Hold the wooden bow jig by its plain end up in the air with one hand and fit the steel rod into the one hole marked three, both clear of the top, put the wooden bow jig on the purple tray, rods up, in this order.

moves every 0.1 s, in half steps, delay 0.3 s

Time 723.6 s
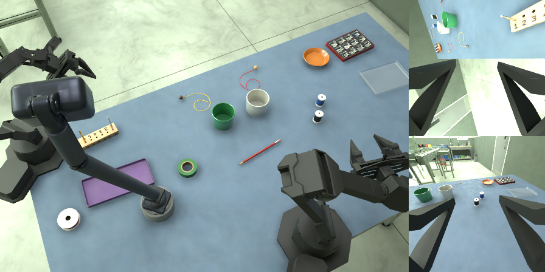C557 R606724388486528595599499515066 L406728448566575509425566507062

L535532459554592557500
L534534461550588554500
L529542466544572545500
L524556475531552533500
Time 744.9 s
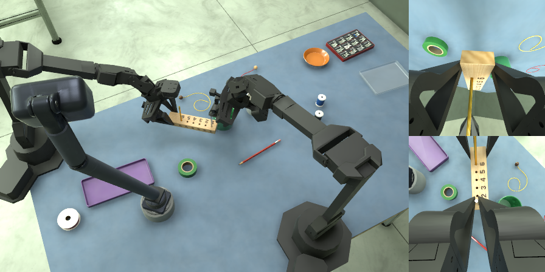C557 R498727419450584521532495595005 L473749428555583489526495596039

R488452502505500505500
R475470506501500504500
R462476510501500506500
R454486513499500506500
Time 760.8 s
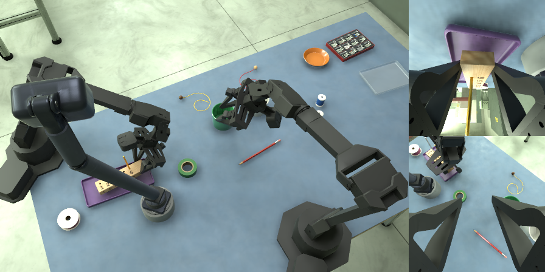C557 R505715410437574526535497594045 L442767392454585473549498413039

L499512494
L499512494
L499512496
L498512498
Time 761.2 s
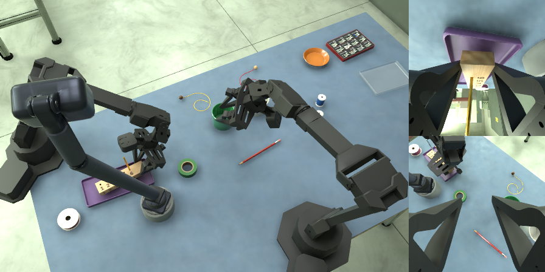C557 R505715410437574526535497594045 L442769392454584472548497413039

L498514498
L498514498
L501514496
L500514498
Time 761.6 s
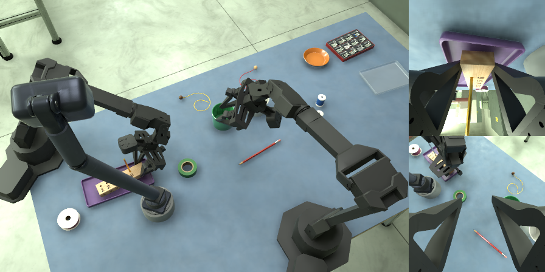C557 R505715410437574526535497594045 L441771392454584472548497413039

R500486500504500503500 L504486499499500496500
L502486498498500498500
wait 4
L502486498498500498515
L500486498
L500486498498500500500
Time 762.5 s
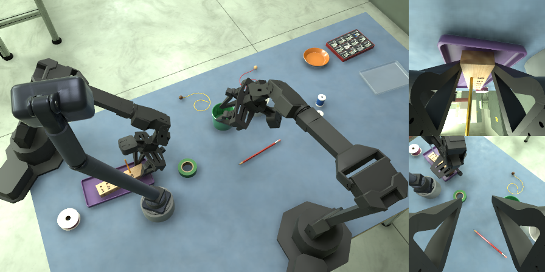C557 R505715410437574526535497594045 L441772392454584472549497413039

hold
hold
hold
hold
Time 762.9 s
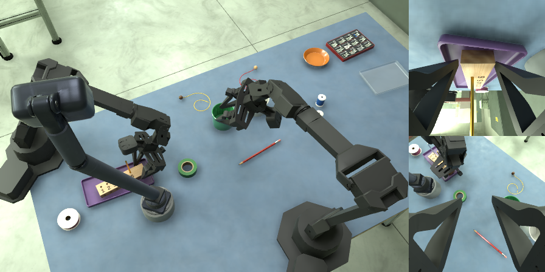C557 R505715410437574526535497594045 L441772392453584471549497413054

L504482499
L504472499498500498512
L508450501
L516426504
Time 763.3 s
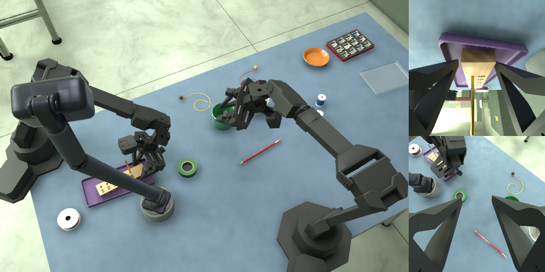C557 R505715410437574526535497594045 L441771392453584471549497413054

L532398513499498492500
L547372523500498490500
L555360541
L554358557
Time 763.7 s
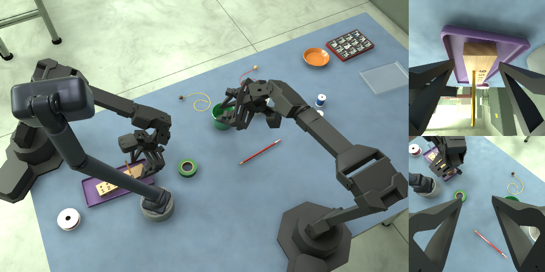C557 R505715410437574526535497594045 L441767392450582471548499412066

L549370580501498490500
L539386601
L531404614
L524420619
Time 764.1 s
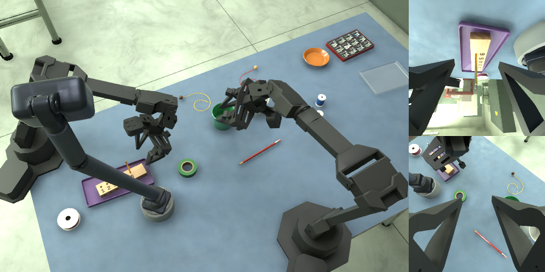C557 R505715410437574526535497594045 L448751399451582471549499413066

L519440602
L512460579500498498500
L509474550500498498500
hold
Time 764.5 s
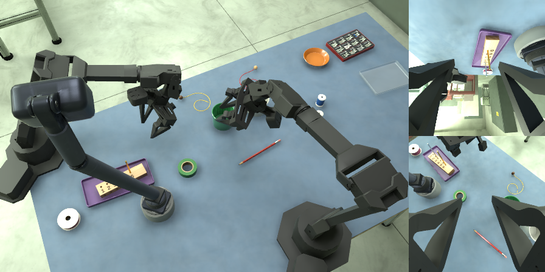C557 R505715410437574526535497594045 L452739416453584471549498413066

hold
hold
hold
hold
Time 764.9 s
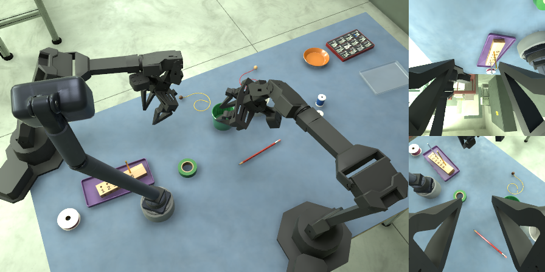C557 R505715410437574526535497594045 L452737422453583471550498413066

hold
hold
hold
hold
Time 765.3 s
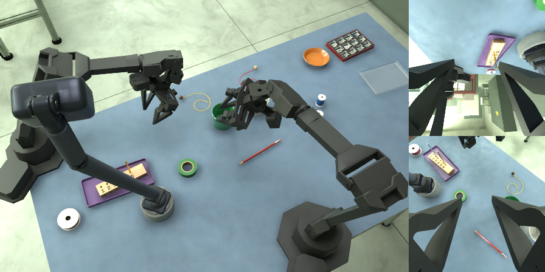C557 R505715410437574526535497594045 L452737422453583471550498413066

hold
hold
hold
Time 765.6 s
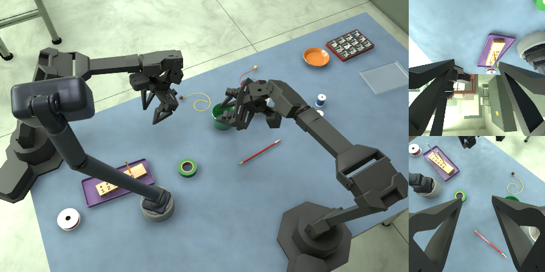C557 R505715410437574526535497594045 L452737422453583471550498413066

hold
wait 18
R498486500
done
